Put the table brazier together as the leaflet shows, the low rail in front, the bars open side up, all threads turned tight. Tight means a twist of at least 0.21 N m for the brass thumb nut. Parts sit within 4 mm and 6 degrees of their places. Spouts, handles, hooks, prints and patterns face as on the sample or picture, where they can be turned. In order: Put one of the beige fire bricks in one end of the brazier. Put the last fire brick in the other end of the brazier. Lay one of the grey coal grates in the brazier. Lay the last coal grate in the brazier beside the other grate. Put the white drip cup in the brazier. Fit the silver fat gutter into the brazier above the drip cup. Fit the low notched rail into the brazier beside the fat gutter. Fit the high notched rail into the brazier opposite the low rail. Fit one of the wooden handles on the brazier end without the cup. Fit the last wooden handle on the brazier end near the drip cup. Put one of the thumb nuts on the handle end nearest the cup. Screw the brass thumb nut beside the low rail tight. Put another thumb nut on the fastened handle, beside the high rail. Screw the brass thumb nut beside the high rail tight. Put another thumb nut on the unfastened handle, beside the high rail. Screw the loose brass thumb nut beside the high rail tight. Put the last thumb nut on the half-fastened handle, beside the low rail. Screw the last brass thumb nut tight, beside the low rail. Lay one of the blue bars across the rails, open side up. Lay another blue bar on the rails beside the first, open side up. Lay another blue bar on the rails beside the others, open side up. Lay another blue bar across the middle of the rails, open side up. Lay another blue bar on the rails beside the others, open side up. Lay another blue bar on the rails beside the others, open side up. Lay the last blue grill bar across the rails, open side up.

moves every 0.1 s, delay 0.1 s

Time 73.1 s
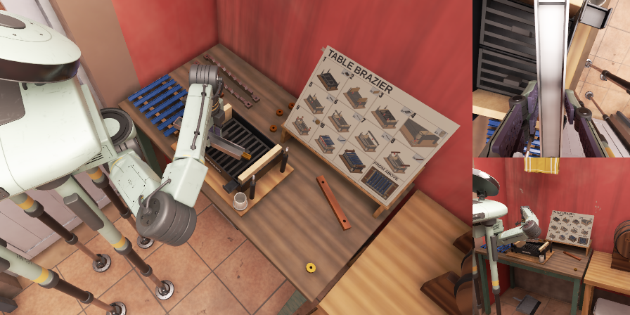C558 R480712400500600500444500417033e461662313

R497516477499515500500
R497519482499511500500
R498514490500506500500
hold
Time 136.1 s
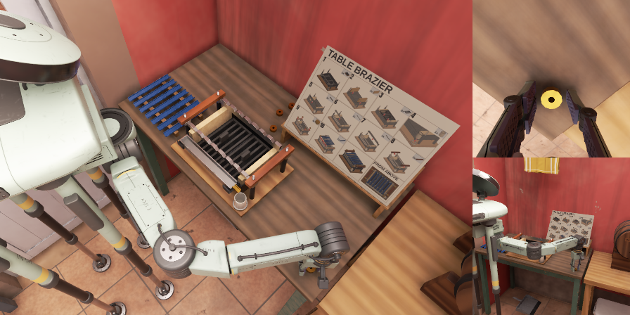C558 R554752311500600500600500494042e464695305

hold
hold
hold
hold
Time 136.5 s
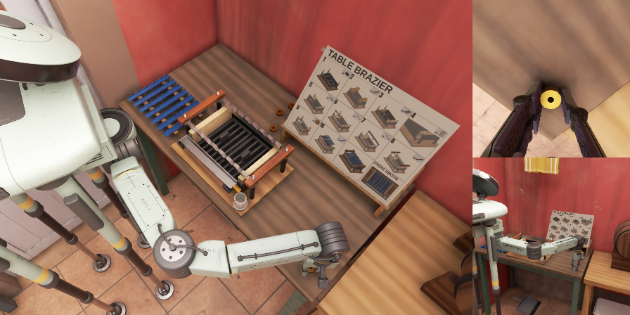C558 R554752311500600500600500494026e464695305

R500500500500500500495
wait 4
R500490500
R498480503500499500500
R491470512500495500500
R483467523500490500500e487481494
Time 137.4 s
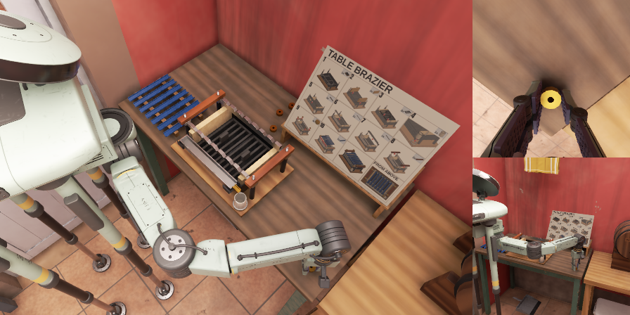C558 R554750311500600500600500494026e464693305

R476467533500487500500
R471467539500485500500
R470469541500484501500
R470469542501483501500e489484497
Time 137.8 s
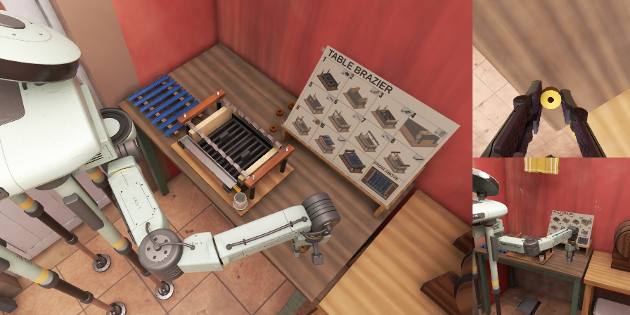C558 R545735324501600499599499511026e458687303

R469469542501483501500e490480499
R469469541501483501500e490470502
R469469542500483501500e492470504
R470469542500484501500e496476505
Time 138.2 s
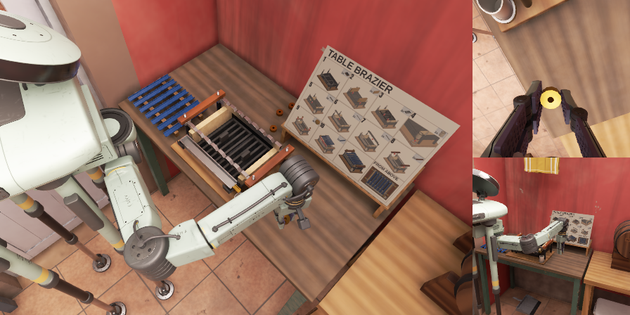C558 R533722341501600499594500534026e453678302

R470469542501484501500e498482505
R470469541501484501500e501485506
R472471539501484501500e503486507
R476476535501486501500e505488507
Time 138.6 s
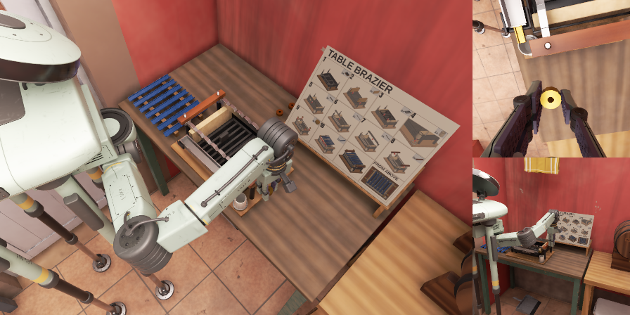C558 R521710358500600499584500555026e451669304

R482485526501490501500
R488493517501494501500
R495498507500497500500
R498499503500499500500
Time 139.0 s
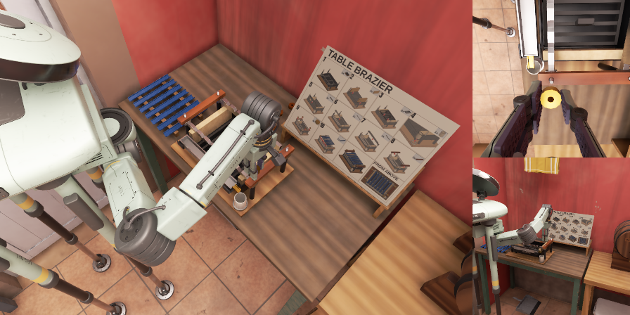C558 R513703369500600500575500566026e453666306

hold
R500500500
hold
R500502500
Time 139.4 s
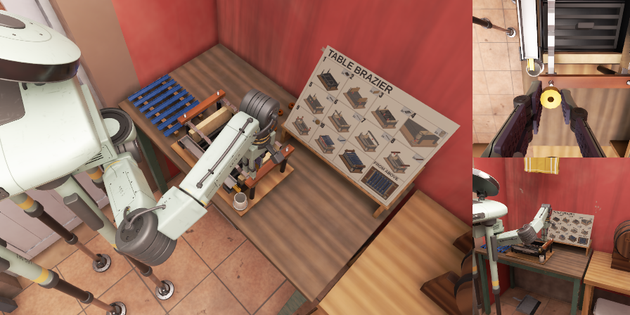C558 R512703370500600500574500567026e453666306

R500505501
R500506501
R500506500
R500505500
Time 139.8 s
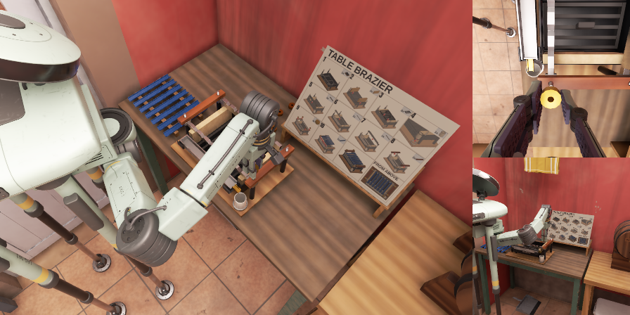C558 R512704370500600500574500567025e453667306

R500506500
R500506500
R500506500
R500505500e498500499
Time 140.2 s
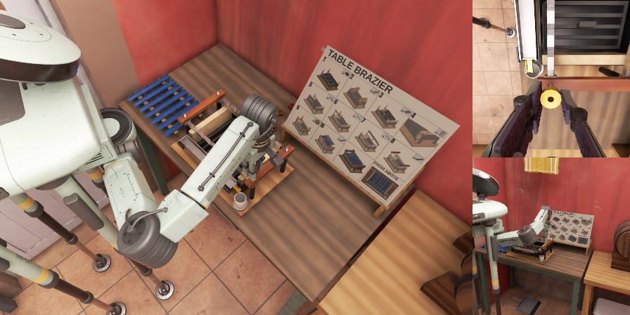C558 R512707370500600500574500567025e453668305

R500505500e498500499
R500505500e499501499
R500506500e500503499
R500506500e500503499
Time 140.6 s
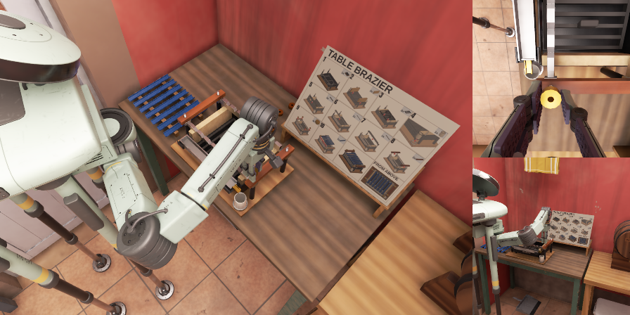C558 R512709370500600500574500567025e453669305

R500506500e500503499
R500505500e500502499
R500506500e500502499
R500506500
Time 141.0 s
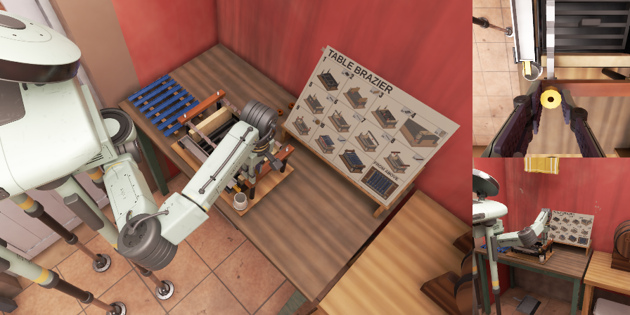C558 R512711370500600500574500567026e453670305

R500500500
hold
hold
hold
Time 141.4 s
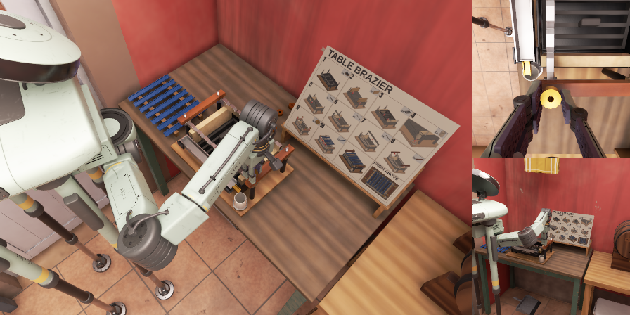C558 R512711370500600500574500567026e453670305

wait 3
R500499499
R500500499
R500502500
R500505500
R500506500
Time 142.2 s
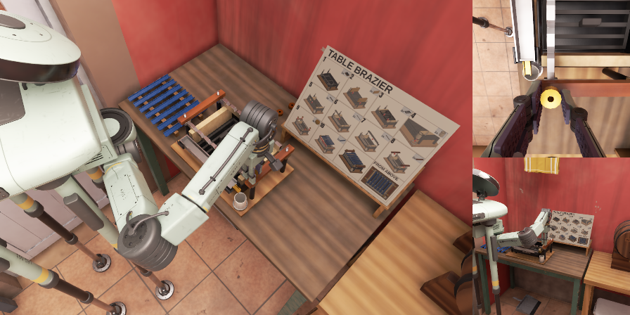C558 R512712370500600500574500567025e453670304

R500506500
R500505500
R500504501
R499503501
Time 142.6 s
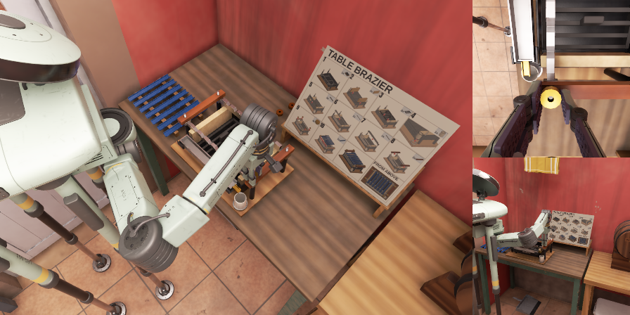C558 R513714369500600500574500567025e453671304

R500500500
R500499500
hold
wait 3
R499499501500521500500
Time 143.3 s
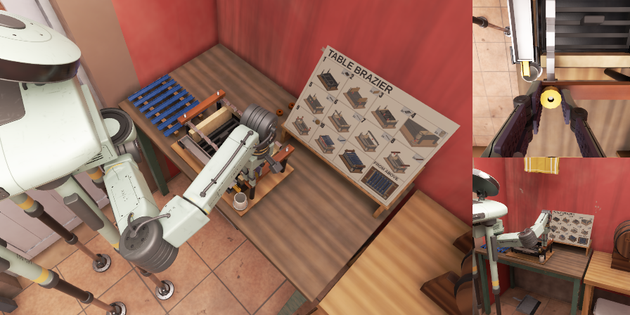C558 R513715369500600500574500567025e453672304

R499500501500543500500e492482503
R499500501500555500500
R499500500501556500500e492484503
R499500500501556500500e495492501
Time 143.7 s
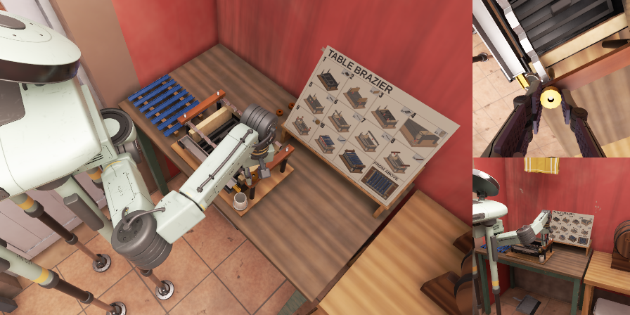C558 R513715369500600499599500516025e451666305

R499500501500557500500e498497500
R499500501500556500500e499497501
R499500501500555500500e499499500
R498500501500557500500e498498500
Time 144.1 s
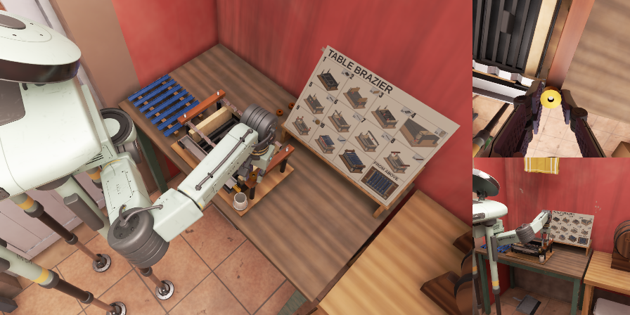C558 R512715369500600500581500442025e450664305

R498500501500557500500e501504499
R498500501500557500500
R499500501500555500500e500501499
R499500501500557500500e500500499
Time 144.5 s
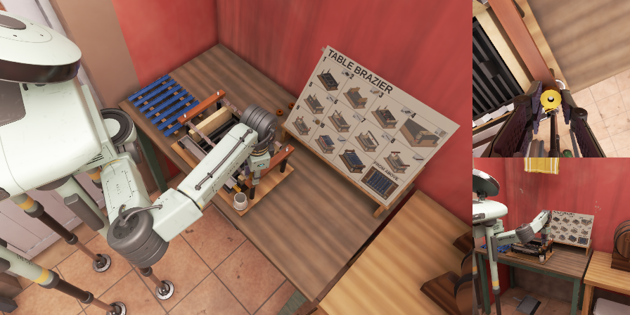C558 R512715369500600500526500403025e449664305

R499500501500556500500e502504499
R499500502500557500500e499499500
R499500502500556500500e500500500
R499500501500557500500e501502499
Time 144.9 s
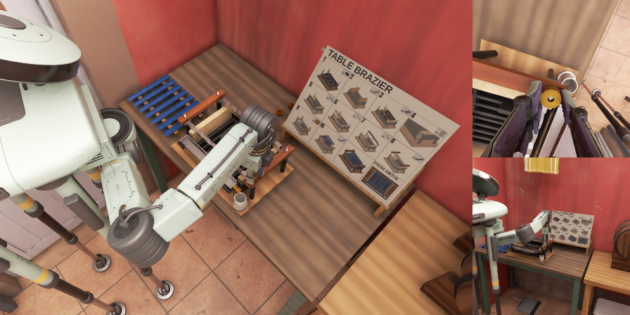C558 R512715369500600499442499419025e450664305

R499500501500556500500e500501499
R499500501500556500500e500500500
R499500501500557500500e499498501
R499500501500556500500e500500500
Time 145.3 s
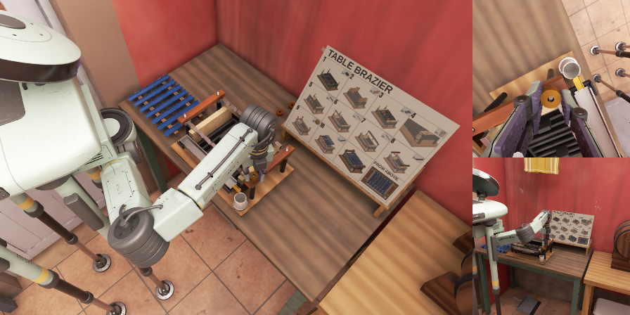C558 R512715370500600500401500483025e450664305

R499500501500550500510e501501500
R499500501500513500508
R499500500500472500500
R500500500500449500500e509523495
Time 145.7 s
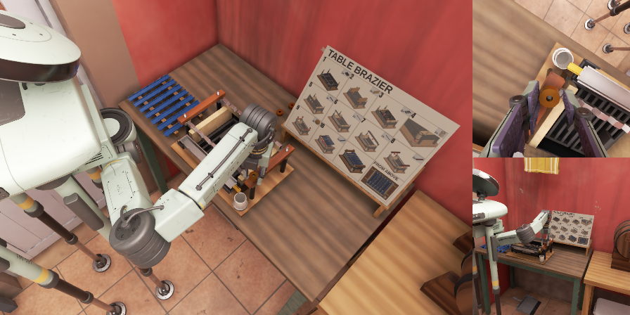C558 R512715370500600500403500524034e450665305

R500500500500443500500
R500500500500443500500e503509498
R500501500500443500500e501504499
R500500499500444500500e498496500
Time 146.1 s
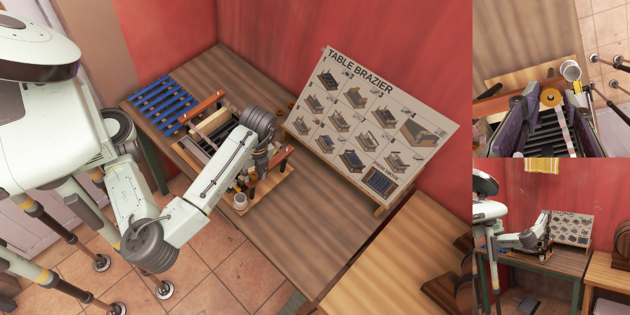C558 R512715370500600500415500448034e454673304

R500500499500444500500e501502500
R500500499500443500500e499497501
R500500500500444500500e501502500
R500500500500444500500e499497501
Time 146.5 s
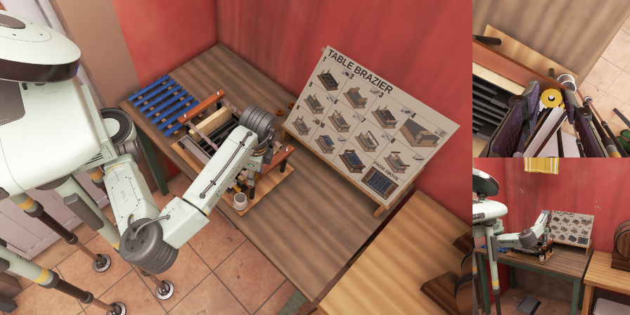C558 R512715370500600500468500405034e453673304

R500500500500443500500e501502500
R500500499500443500500e499497501
R501500500500444500500e502502500
R501500500500444500500e500497501
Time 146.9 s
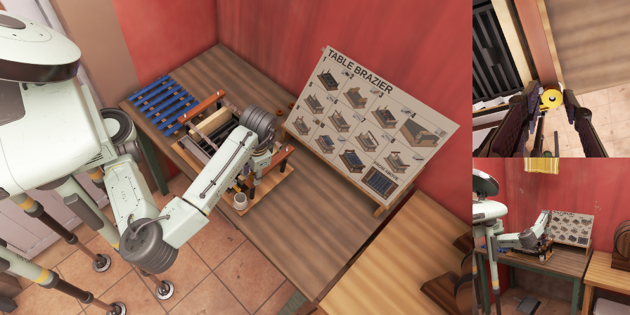C558 R512715369500600500553500415034e453673304

R501500500500443500500e502503500
R500500500500443500500e499497501
R500500500500443500500e501502500
R500500500500444500500e499496501
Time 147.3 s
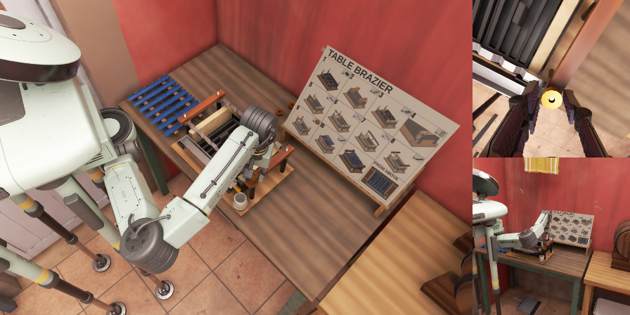C558 R512715370500600500598500479034e453673304

R501500501500444500500e502502500
R500500500500443500500e499497500
R500500501500447500500e501501500
R500500500500465500500
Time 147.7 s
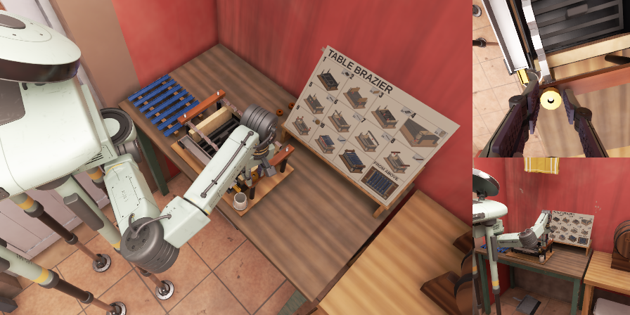C558 R512715370500600500584500555034e454673304

hold
R500500500500498500500
hold
hold
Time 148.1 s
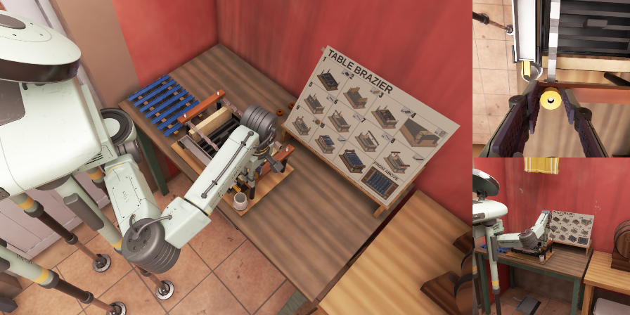C558 R512715370500600500571500571034e454673304

hold
R501500500500522500488e495489501
R501500499500544500500
R500500499500555500500e488476503
R500500500500556499500
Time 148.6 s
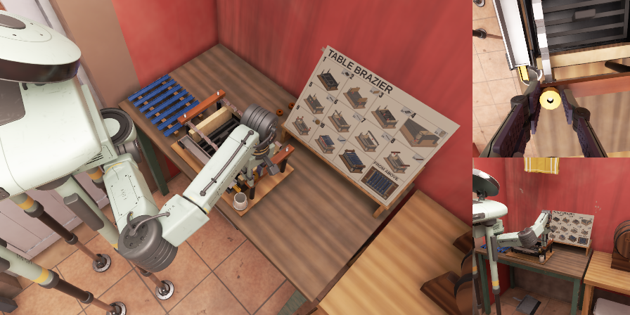C558 R513715370500600500588501547028e453670304

R500500500500556500500e494489502
R500500500500557500500e498496501
R500500500500556500495e501503499
R500500500500557500500
